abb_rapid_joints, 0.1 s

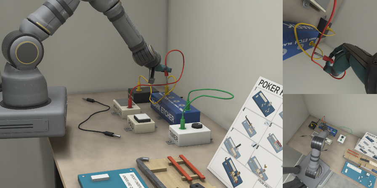R joints -20 40 2 104 -60 -43 -49, 549 309 163, 86 35 -37, -42 90 -12, 2, tips 15 28 90, 16 47 91, 6 38 52. Torso joints 586. Base. Camera 222 -1377 558, 13 95 -27, 99 -13 1
MoveAbsJ [-19.8,39.6,2.4,103.9,-60.1,-43.0,-49.5], vmax, fine, tool0;
g_MoveTo 2.3;
Set_thumb [14.8,27.5,89.7];
Set_index [16.1,47.4,91.3];
Set_middle [5.7,37.6,52.3];
Set_torso [586.4];
Set_base [0.0,0.0,0.0];

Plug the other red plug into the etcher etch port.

MoveAbsJ [-15.8,49.8,3.6,96.7,-62.8,-52.7,-46.5], vmax, fine, tool0;
g_MoveTo 0.0;
Set_thumb [17.1,44.1,80.8];
Set_index [18.4,32.4,81.3];
Set_middle [5.7,37.6,53.1];
Set_base [0.2,-0.2,0.0];
